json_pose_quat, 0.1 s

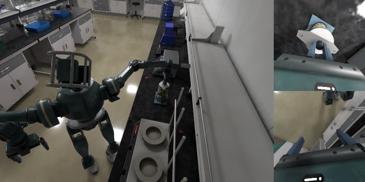R 274 -314 343, 0 0 -100, 0 100 0, 110. L 83 734 220, 1 0 -100, -87 50 -1, 23. Base. Camera 784 -65 1070, -60 41 -69, 54 84 4
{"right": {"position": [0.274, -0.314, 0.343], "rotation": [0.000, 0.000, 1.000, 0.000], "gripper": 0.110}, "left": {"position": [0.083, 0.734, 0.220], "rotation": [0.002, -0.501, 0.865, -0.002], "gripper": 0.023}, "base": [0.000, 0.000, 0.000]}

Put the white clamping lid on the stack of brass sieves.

{"left": {"position": [0.083, 0.734, 0.212], "rotation": [0.003, -0.501, 0.865, -0.002], "gripper": 0.000}}
